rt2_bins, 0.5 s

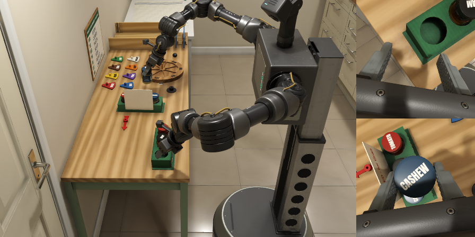R 658 -314 212, 51 -11 -86, -22 -98 0, 53. L 524 223 124, 37 -36 -85, -70 -72 0, 68. Base. Camera 402 1382 1141, 5 -81 -59, -100 -5 -1

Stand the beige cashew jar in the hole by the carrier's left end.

0 102 217 146 128 128 193 156 128 177 128 128 128 128 98 128 128 128
